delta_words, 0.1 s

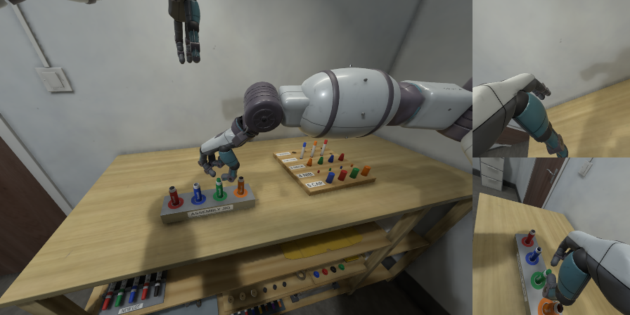R -54 306 389, 0 100 -1, -86 0 50, 11, tips 25 34 133, 26 76 136, 9 55 83. L -135 -16 555, 0 100 0, 41 0 -91, 119, tips 22 14 152, 30 -130 154, 6 -130 154. Base. Camera 1260, 0 52 86, 100 0 0

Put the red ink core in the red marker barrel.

R right 13 up 25 away 8 tipaway 0 open 10t500494500i499509500m500499508 L right 0
